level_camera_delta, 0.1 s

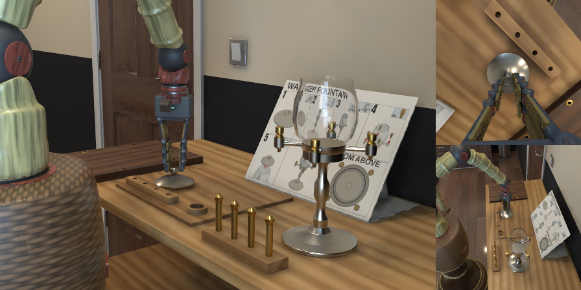R -110 379 1418, 0 100 1, -99 0 15, 22. Camera 446, 0 23 97, 100 0 0

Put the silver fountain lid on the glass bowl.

R510473489500500500492
